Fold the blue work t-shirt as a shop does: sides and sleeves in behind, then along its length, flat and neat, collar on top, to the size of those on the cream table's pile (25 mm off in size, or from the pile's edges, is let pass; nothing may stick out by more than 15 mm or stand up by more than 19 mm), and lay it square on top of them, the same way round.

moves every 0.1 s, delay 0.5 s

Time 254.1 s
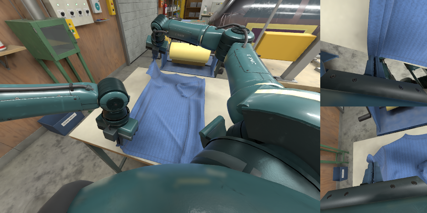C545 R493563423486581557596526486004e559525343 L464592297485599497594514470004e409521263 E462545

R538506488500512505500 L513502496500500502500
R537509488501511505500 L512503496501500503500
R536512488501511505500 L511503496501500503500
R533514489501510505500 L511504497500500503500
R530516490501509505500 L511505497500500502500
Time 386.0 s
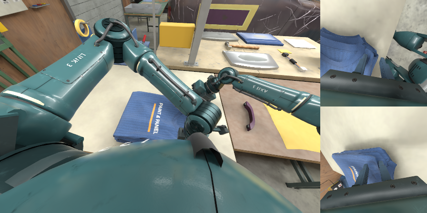C552 R534608342443582510581558487030e606553274 L524608284500600500484500401036e469529328 E518552

R514484493 L496479500
R512481493500500500503 L496481501
R508480493 L496485501
R505482493 L497489500
R502489495
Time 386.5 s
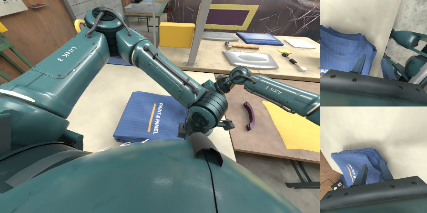C552 R544607340443582510581558487040e611552270 L523598284500600500483500401048e467525328 E518552

L500499500500500500503
L500500501
hold
hold
hold
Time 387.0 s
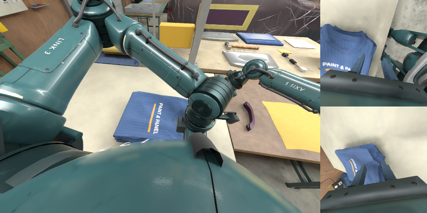C552 R549597337443582510581558487044e616548265 L521590284500600500483500401048e464519328 E518552

R504497492500500504511
R508495482501500508521
R512493475502500511500
R513492471502499514516e519504465
R514492469502499515500e519506458
R515494466502500516511e516508457
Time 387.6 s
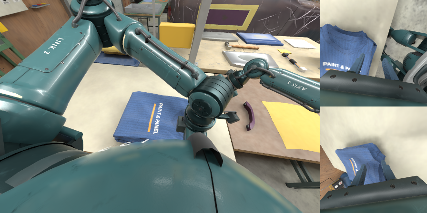C552 R549597337443582510580558487044e616548265 L521590284500600500483500401051e463519328 E518552

R515496465502500517500
R515497467502500516511
R512500473502499513500e504513466
R509501478501499511500e498525472
R507501482501499509511e492535475
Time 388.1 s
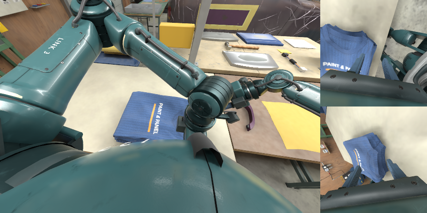C552 R555593324427568512567574490075e625550248 L521590284500600500483500401051e463519328 E518552

R508502482501499509500e488540474
R508502481501500509500e483542475
R507502486501500506500e486530481
R503501493500500503500
hold
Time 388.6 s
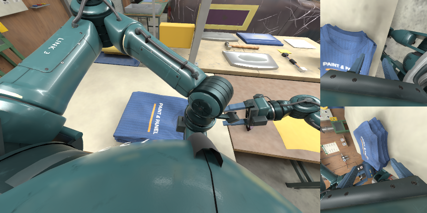C552 R562592308412546514545589493095e629558228 L521590284500600500483500401051e463519328 E518552

hold
R495503498500500501485
R490507495500500501470
R485509494500500501500e495509494
R483510493501500501466e493512493
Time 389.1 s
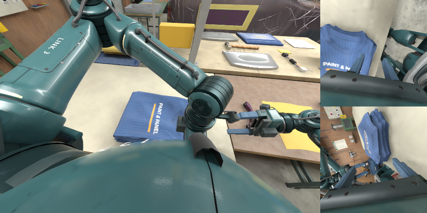C552 R566593300407535515534594495106e623573217 L521590284500600500483500401051e463519328 E518552

R481511492501500502500e492513492
R479512491500500502470e491513492
R478513490500500502500e489514492
R478513490501500502473e488515491
R478513490501500502500e488515491
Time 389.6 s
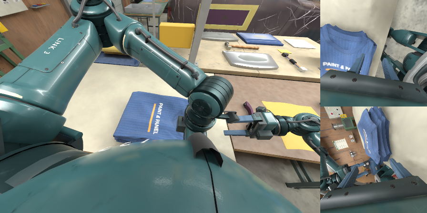C552 R562595299407533515533594494086e621575216 L521590284500600500483500401051e463519328 E518552

R479512491500500502485e487515492
R481512492500500502500e486515492
R482511492e486514493
R484510493500500501500e487513493
R487507494500500501500e488511494
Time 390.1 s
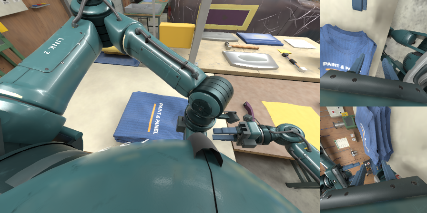C552 R550602294406530515529595495041e616583211 L521590284500600500483500401051e463519328 E518552

R493504497500500501500
hold
hold
hold
R496501500
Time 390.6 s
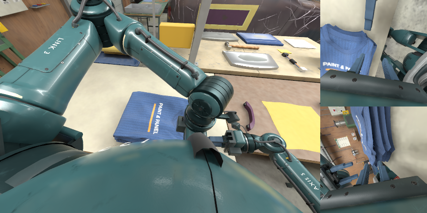C552 R540608289405527515526596496026e609590208 L521590284500600500483500401051e463519328 E518552

R491502501
R488502501
R487503502
R486503501
R486503502
R487503501
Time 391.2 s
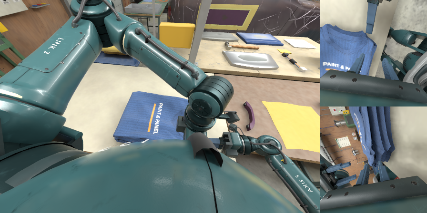C552 R538609289405526515526597496026e607592207 L521590284500600500483500401051e463519328 E518552

R490503501
R494503500
R498503500
hold
hold
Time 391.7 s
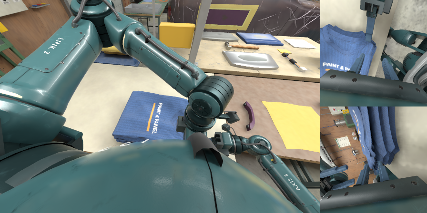C552 R531610289405526515525597496026e604595209 L521590284500600500483500401051e463519328 E518552

hold
hold
R499504500500500500493
R499505500500500499485
hold
R500501500
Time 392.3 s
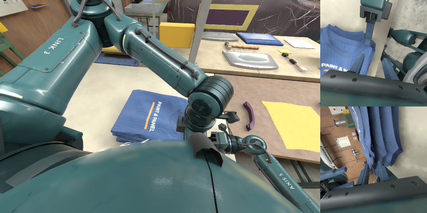C552 R528611290405526516525597496025e603596209 L521590284500600500483500401051e463519328 E518552

hold
R500501500499500500490
hold
hold
hold
hold
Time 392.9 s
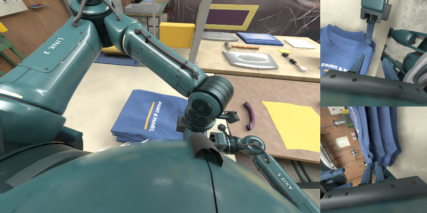C552 R528612290405526516526596496010e603596209 L521590284500600500483500401051e463519328 E518552

hold
hold
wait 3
R500498499500500500510
R499497498501500500513
R499496496
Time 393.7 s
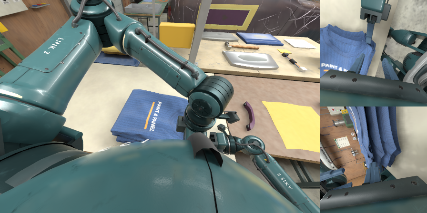C552 R528612290405526515526596495000e603596210 L521590284500600500483500401051e463519328 E518552

R499495495500500501508
R499495496
R498496497
hold
hold
hold
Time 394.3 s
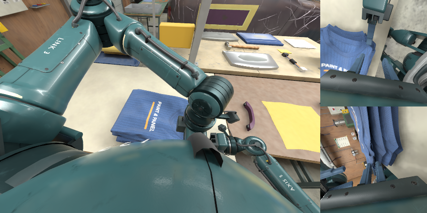C552 R528611289405526516526596496018e603596209 L521590284500600500483500401051e463519328 E518552

R499501500
R497501500
R495501501
R494500501
R494500501
R494501501
R495501501
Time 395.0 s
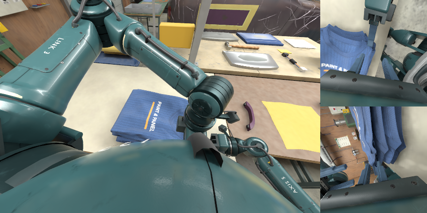C552 R527609288405526516525597496020e603595208 L521590284500600500483500401051e463519328 E518552

R496501501
hold
R499500500
R500500500500500499494
hold
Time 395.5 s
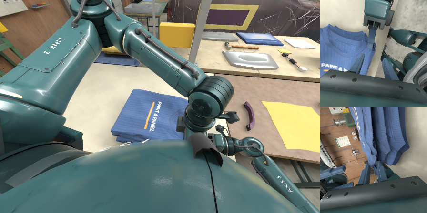C552 R524610288405526515525597496020e602597209 L521590284500600500483500401051e463519328 E518552

R500500500
hold
R500500500500500500494
hold
hold
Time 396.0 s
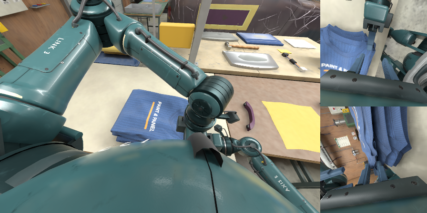C552 R523610288405526515526597496019e602597209 L521590284500600500483500401051e463519328 E518552

hold
R500500500500500500495
hold
R500499500
hold
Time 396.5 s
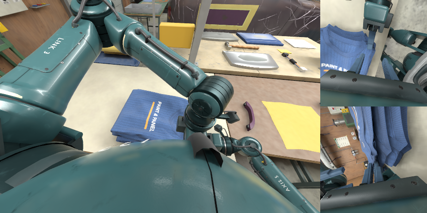C552 R523610288405526515526596496006e602597209 L521590284500600500483500401051e463519328 E518552

hold
hold
hold
hold
hold
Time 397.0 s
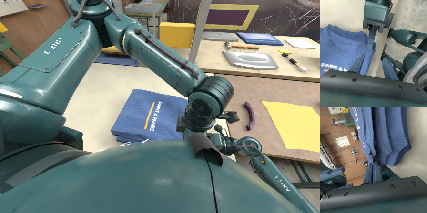C552 R523610288405526515526596496002e602597209 L521590284500600500483500401051e463519328 E518552

hold
R500499499500500501500
R500498498
R500497496
R500497495
R499498495
R499500495
R500501495
R500501496
R500501498
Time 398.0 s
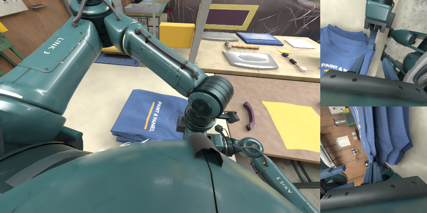C552 R523609287405526516525597496002e602597209 L521590284500600500483500401051e463519328 E518552

hold
hold
hold
hold
R500500499500500500510
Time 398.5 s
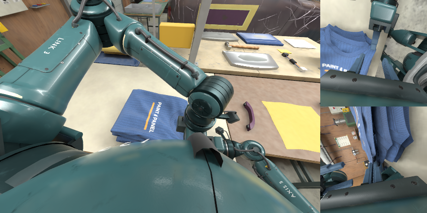C552 R522609285405526516525597496002e602596206 L521590284500600500483500401051e463519328 E518552

R500500499500500500514
hold
R500500500500500500504
R501500500
R503500500
R507500499
R511499498500500500506
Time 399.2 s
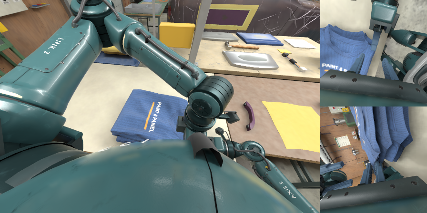C552 R523609284405526516525597496016e602596206 L521590284500600500483500401051e463519328 E518552

R516499498
R520498498500500500514
R527495499
R533493499500500500520
R536491501e507492494
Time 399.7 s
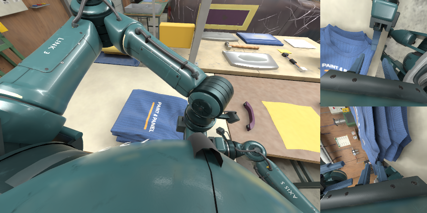C552 R524609284405526516525597496020e603595205 L521590284500600500483500401051e463519328 E518552

R536490502499500500516e499499496
R531491503e497502498
R525494503e497503501
R514497502
hold
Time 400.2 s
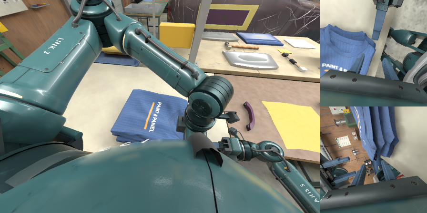C552 R537607283405526516526597496049e608590202 L521590284500600500483500401051e463519328 E518552

R500500501
hold
R500500500 L499500501500500500494
L493501505
L486501511500500499495
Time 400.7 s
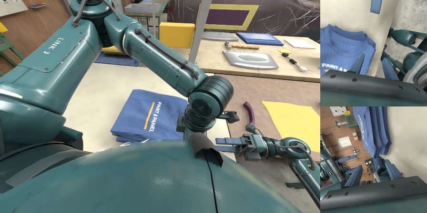C552 R551603284405526516525597495065e608590201 L521590284500600500483500401051e463519328 E518552

L482501515499500498500
L479501517499500498495
L477502519500499498500
L475502520500499498495
L473502521500500498500
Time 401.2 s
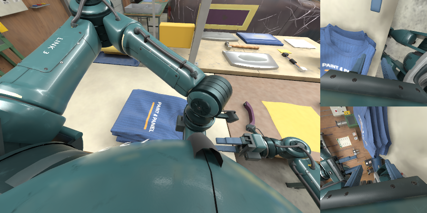C552 R551603285405526516525597495065e608590201 L520590285500600500483500401045e462519329 E518552

L471502522500500498495
L470503522499500497500e451504491
L468504522499500497495
L466504522500500496500
L464504521499500496495
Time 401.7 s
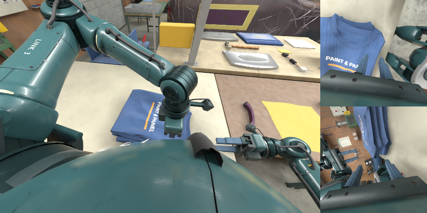C552 R551603285405526516525597495065e608590201 L509591294504600499484500401030e443521331 E518552

L463504519499500496500
L461503518499500496495
L459503516500500496500
L457502513500500496497
L457502510499500496500
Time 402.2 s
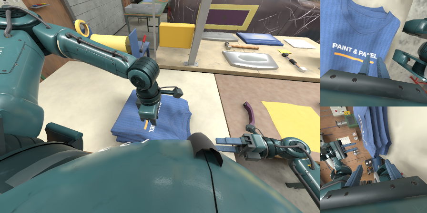C552 R551603285405526516525597495065e608590201 L492593306511599498484500401020e416524325 E518552

L457503508499500496495
L459505505499500496500
L461507502499500496500
L464511500499500496500
L469515498499500496500
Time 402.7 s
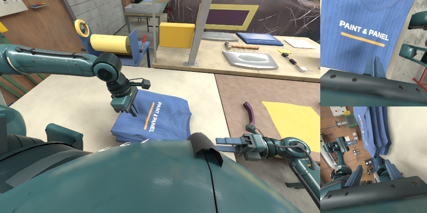C552 R551603285405526516525597495065e608590201 L471594315519598497484500401004e388531306 E518552

L474518497500500497500e492509467
L478520496500500497500
L482522495
L485523493499500498500
L488520494
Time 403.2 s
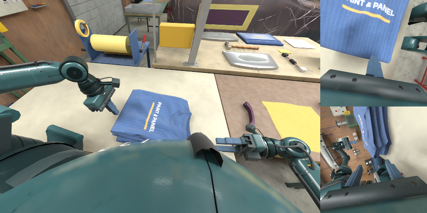C552 R551603285405526516525597495065e608590201 L450598318527596495484500401000e372537280 E518552

L490517495500500499500
L494510497
L498504499
hold
hold
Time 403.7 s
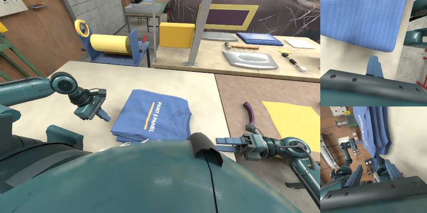C552 R551603285405526516525597495065e608590201 L439609315532594495484500401000e369540267 E518552

L503505499500500499500
L507510498
L510511496
L511508495
L509505493
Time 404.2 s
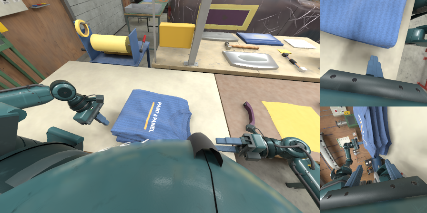C552 R551603285405526516525597495065e608590201 L436613314533594495484500401000e369540264 E518552

L507502492
L507501492
L506500494
L505500494
L505500494
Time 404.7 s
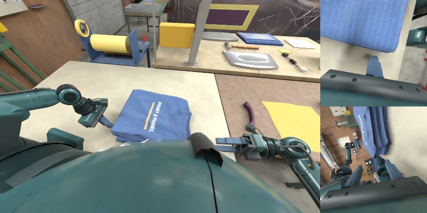C552 R551603285405526516525597495065e608590201 L439617313534594494484500401000e369539268 E518552

L505500494
L505500494
L505500494
L504500494
hold
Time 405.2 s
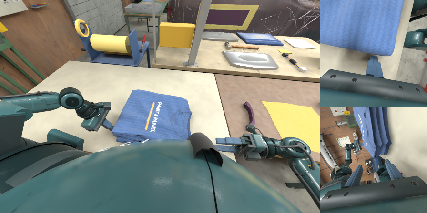C552 R551603285405526516525597495065e608590201 L443618309534594495484500401000e369539268 E518552

L501500499
hold
hold
hold
L496498502
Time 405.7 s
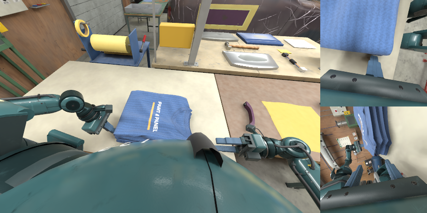C552 R551603285405526516525597495065e608590201 L445618306534594495484500401000e370539268 E518552

L491496505
L487495508e499505488
L487493510e499503491
L489491513500500502500e500501499
L491489517500500503500e501499507
L495485524501500504500e502500514
L498483528501500505500
